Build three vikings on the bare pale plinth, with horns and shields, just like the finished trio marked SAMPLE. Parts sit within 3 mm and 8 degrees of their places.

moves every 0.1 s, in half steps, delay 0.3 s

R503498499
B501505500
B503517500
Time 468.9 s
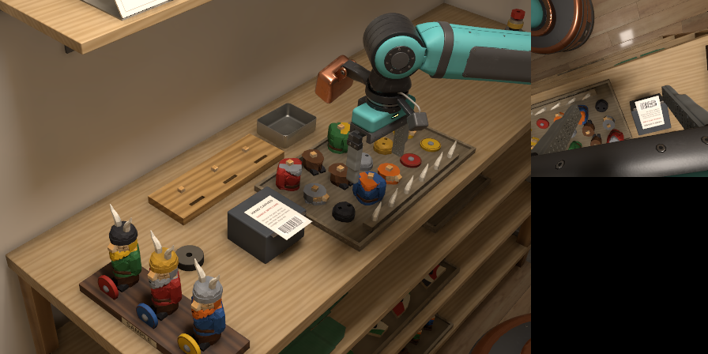C537 R555695512500600500426500433110

R501498498 B506534501
B508548501
B509554501
B508552501
B507544501
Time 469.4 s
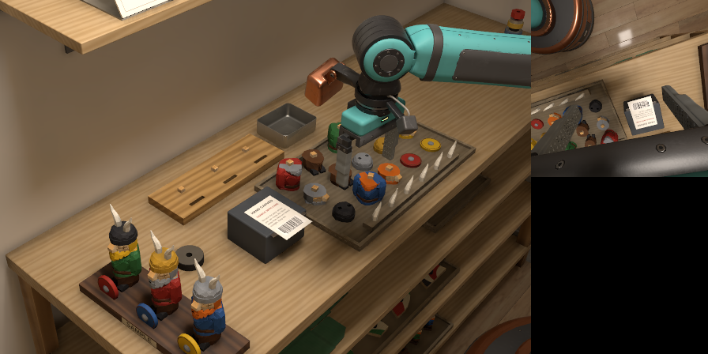C537 R545695506500600500426500433110

B505530500
hold
hold
hold
hold
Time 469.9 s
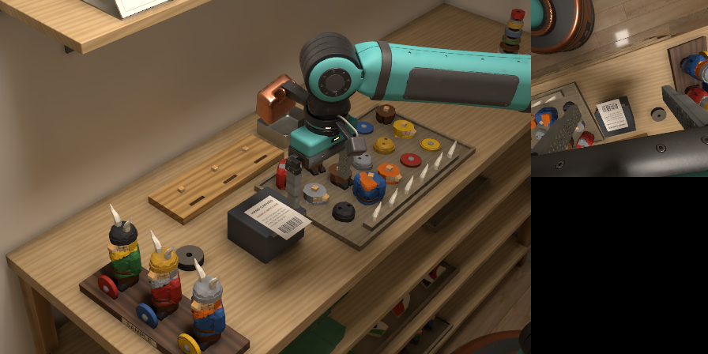C537 R529695494501600500426500433110

hold
hold
hold
R505498503
R511498514500496500500
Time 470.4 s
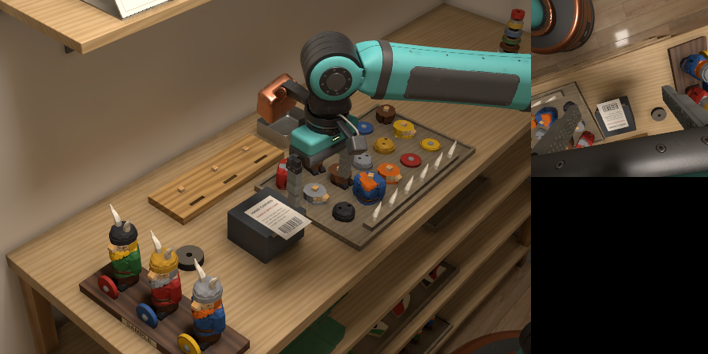C537 R529695495500600500426500433110

R521498529500492500500
R535496551500488500500
R548496574500484500500
R563502601500480500500
R576512621500476500500
R586522640502470501500
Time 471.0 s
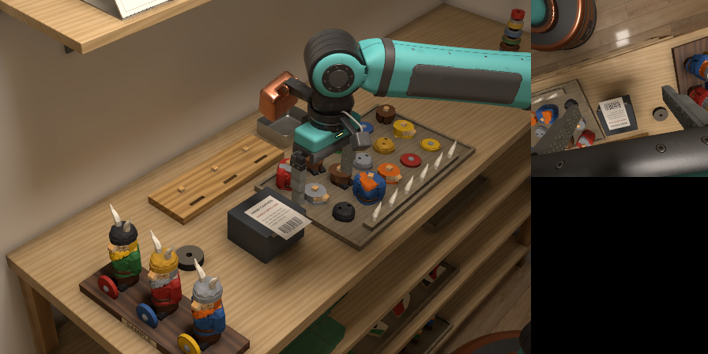C537 R533695500501600500429500429110

R595534653502466501460
R600548662502462501460
R602564666502458501460
R602580666502456501500
R602594666502454501500
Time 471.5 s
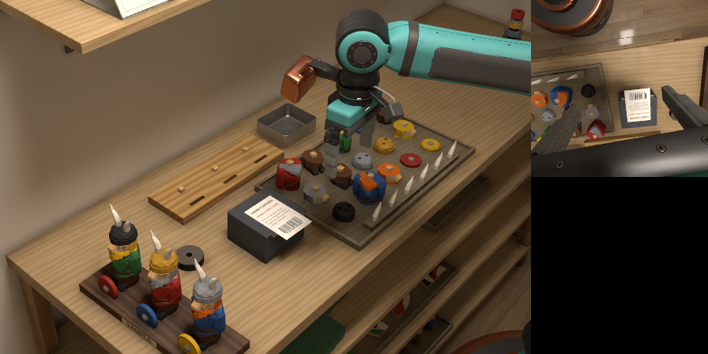C537 R548699526500600500444500417089

R602606666502454501500
R602614666503456499500
R602618666503458499500
R601618663503462499500
R595610653503466499500
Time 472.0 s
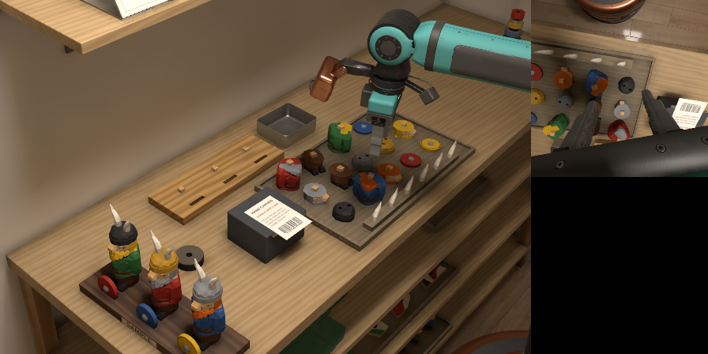C537 R568717560499600499472499404060

R586598640503470499500
R572582619503476499500
R560568598503480499500
R544554572503484499500
R531542549503488499500
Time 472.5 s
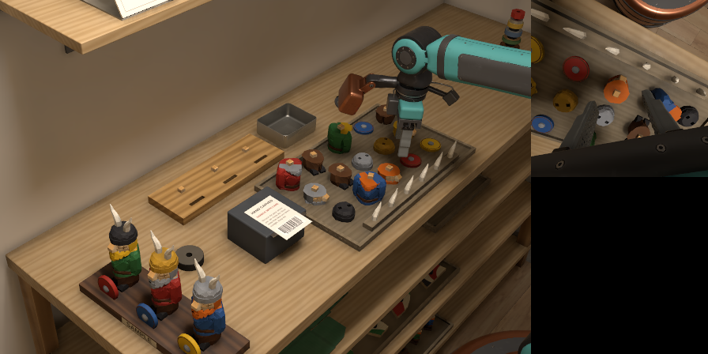C537 R587739591500600499497499400060

R518526527
hold
hold
hold
hold
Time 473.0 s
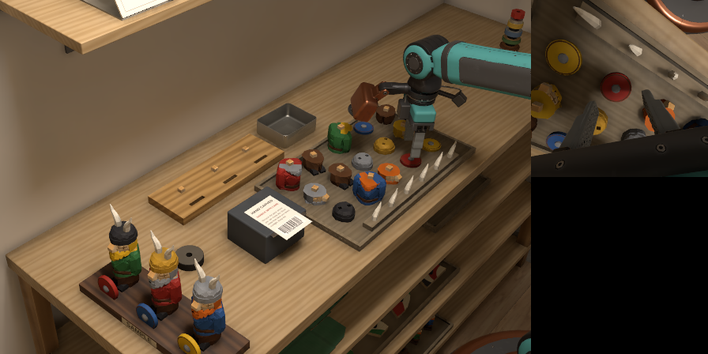C537 R594749603500600500506500400060

hold
hold
R501496498
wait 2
R501508498
R501518498
R501530498
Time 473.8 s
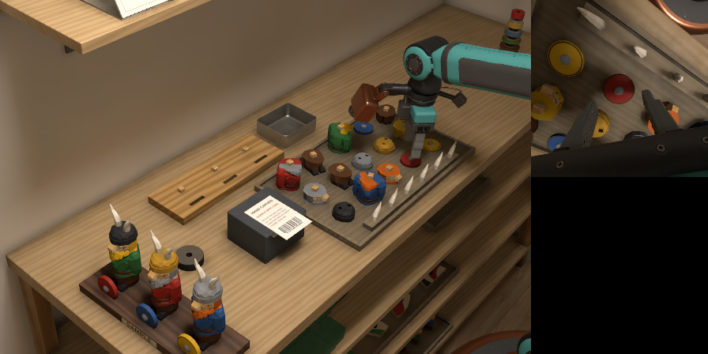C537 R594749604500600500506500400060

R500536500
R500534500
R501528498
R501518498
R501512498
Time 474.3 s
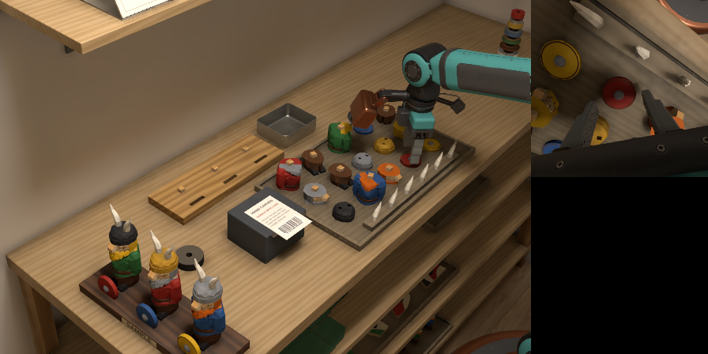C537 R594755604500600500506500400060

hold
hold
hold
R501498498500500500497
R501498498500500500496
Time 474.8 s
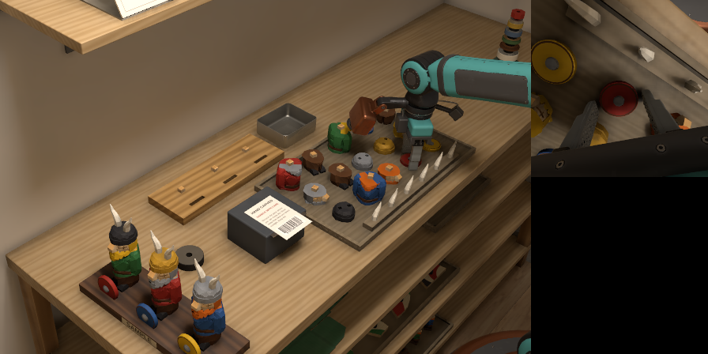C537 R594758604500600500506500400060

hold
R501498498500500500497
hold
R501498498500500500497
hold
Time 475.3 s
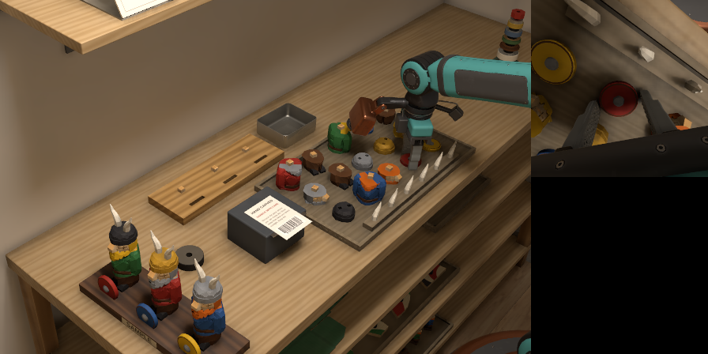C537 R594758604500600500506500400053

R501498498500500500497
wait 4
R498486504500502500496
R492470512500506500509
R478448525501514503500
R463434542501524507500
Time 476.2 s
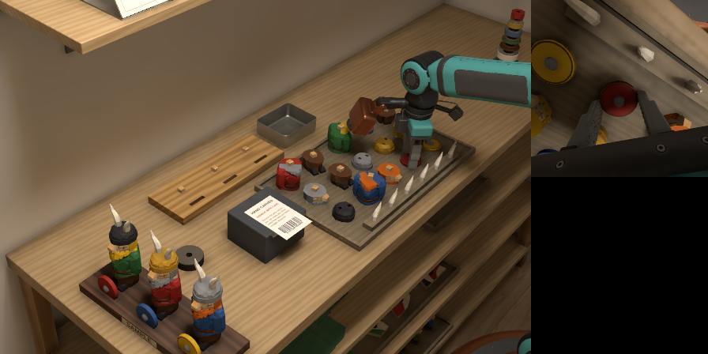C537 R594758604500600500506500400048

R444434566502534514500
R428444585503544521500
R413462602506554532500
R404478611510560538500
R400492618516564544500
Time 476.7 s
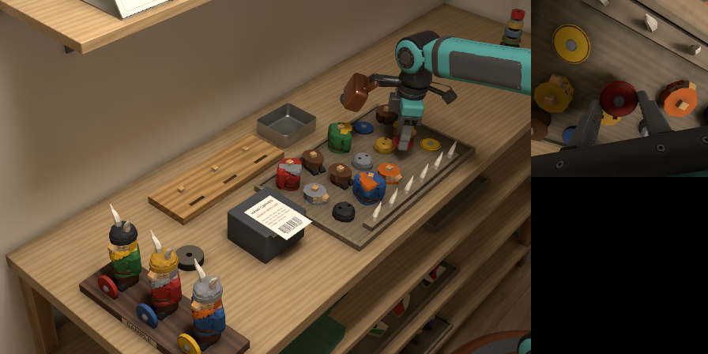C537 R586746613494600501489500401049

R402502619521562547500
R409516609523556543500
R423526595524548537500
R441530573520536526500
R457526554515528519500
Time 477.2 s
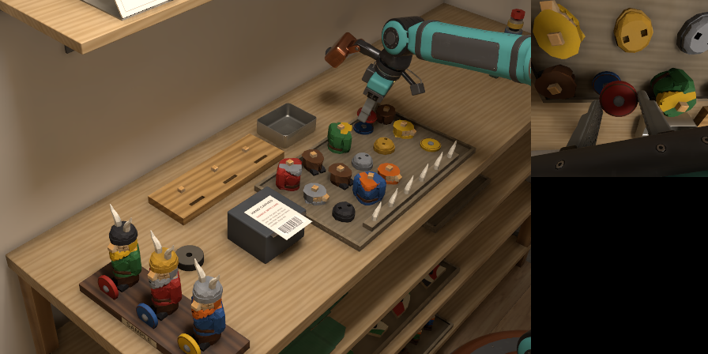C537 R566745636470594518449500414049

R476516530510516512500
R488508514
hold
hold
R501498498
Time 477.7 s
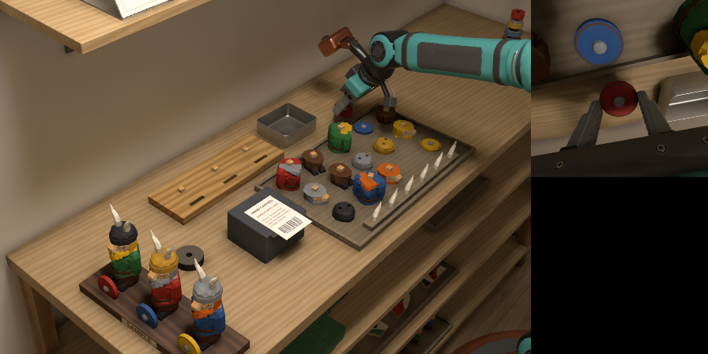C537 R557750647463587533434499425049

hold
R501502498
R501512498
R500522500
R500528500
R501524498
R504518496
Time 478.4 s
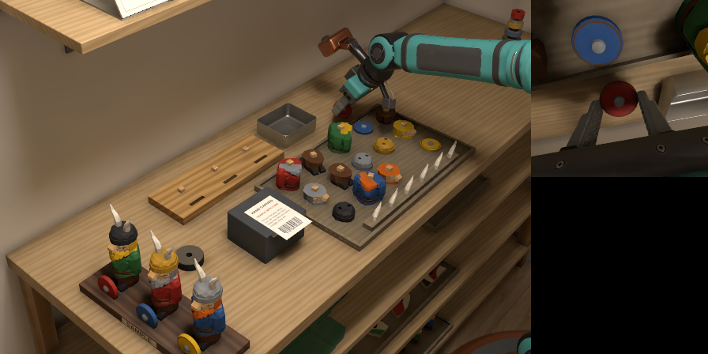C537 R557751647462587533433500425049

R505506494
R507494495
R508486493499500497500
R509484491495500493500
R510486489488500485500
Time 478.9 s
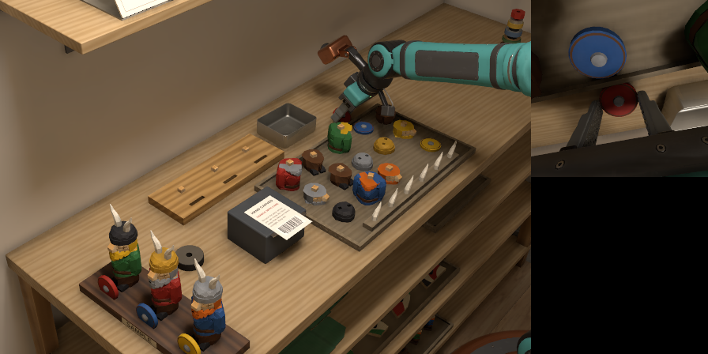C537 R558756647462587533434500425049

R511488488479500476500
R513492488472500468500
R513496488464500460500
R513498488462500456500
R513500488462500456500
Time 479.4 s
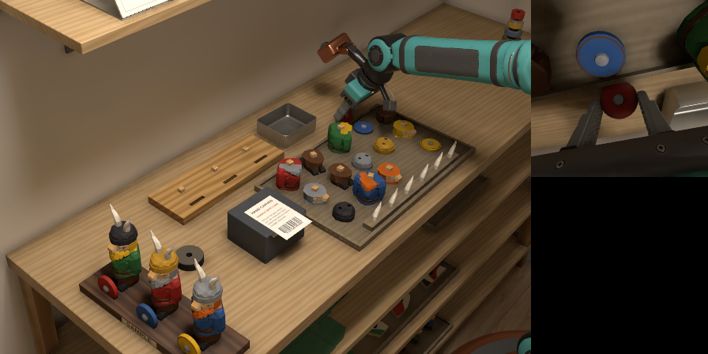C537 R559753646470592526433500425048

R510498489464500460500
R508498493470502467500
R504500496479500476500
R502506496487500487500
R501510498
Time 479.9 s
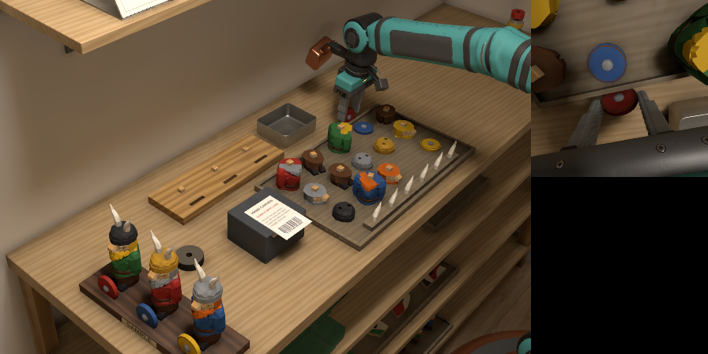C537 R562753644498600502433500425048

R501514498500500500500
R498510499
R498502499
R496488498501500503509
R494474495
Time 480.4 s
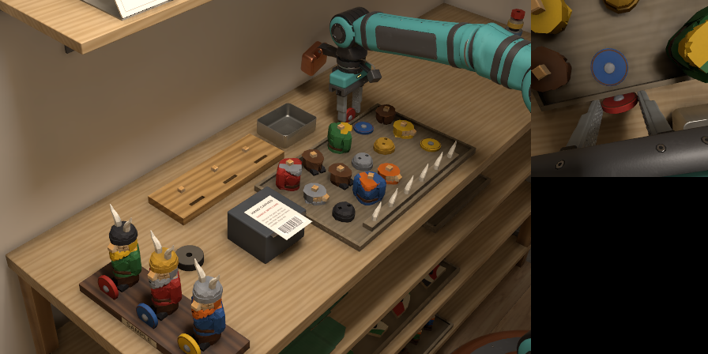C537 R562754644506600495433500425049

R485456486
R471438469
R450434452
R430438431
R410454412
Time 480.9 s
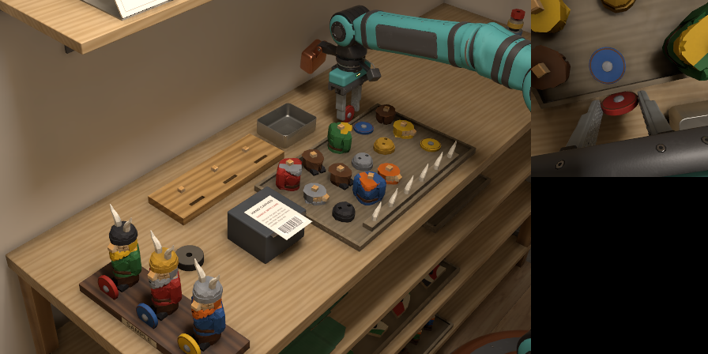C537 R560750643505600495433500426049

R389472392
R375488379
R365496372
R361498367501500503500
R359496366
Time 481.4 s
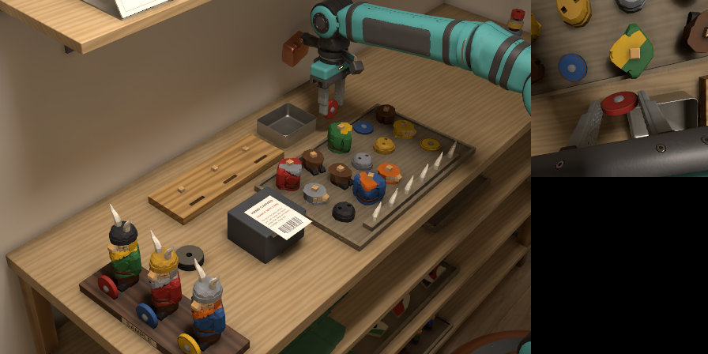C537 R544741627506600496433500425049

R359498366
R359498366
R359498366499498502500
R360498364
R365500369
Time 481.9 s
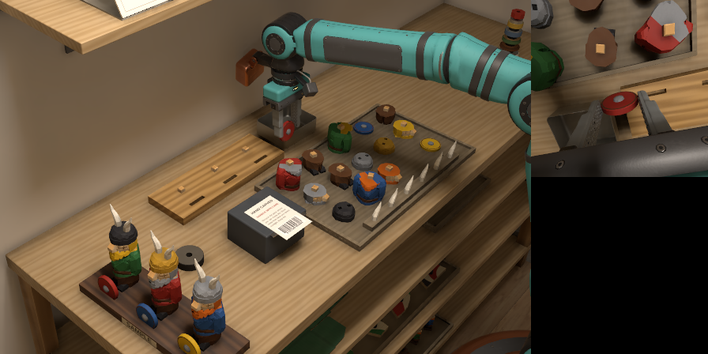C537 R516740601505600497433501425049

R369504373
R382514387
R397526403
R418534423
R439532440501500503500
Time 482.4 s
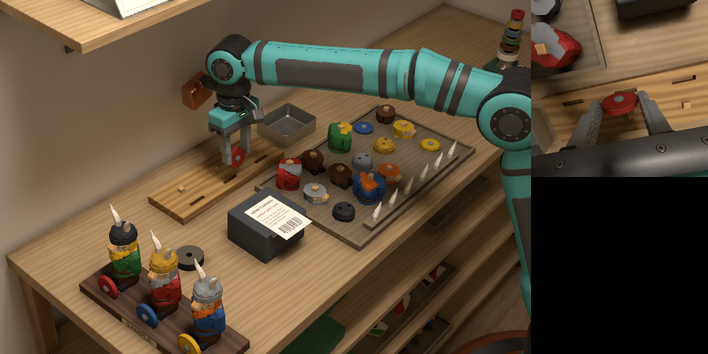C537 R488741574505600497434501425049

R462524460
R480510478
R495502493499500502500
hold
hold
